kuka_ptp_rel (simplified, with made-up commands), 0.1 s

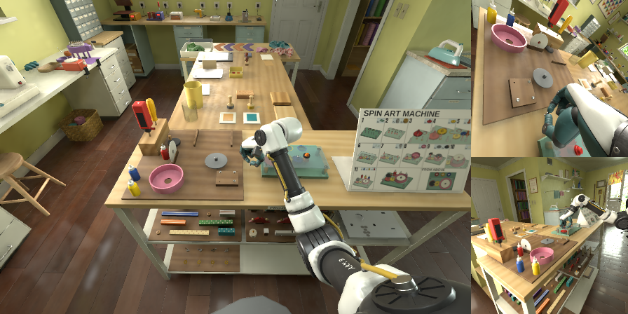R joints 27 20 99 34 -88 -16, 548 -297 81, 2 0 -100, 92 40 2, 0, tips 18 35 106, 19 54 108, 6 43 71, -9 41 64, -21 39 58. Torso joints 390. Base. Head -23 42. Camera 76 -37 617, 67 -28 -69, -39 -92 0

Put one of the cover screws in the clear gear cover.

PTP_REL {A1 -0.07, A2 3.18, A3 -0.81, A4 2.55, A5 1.10, A6 0.66}
GRIP(0.2)
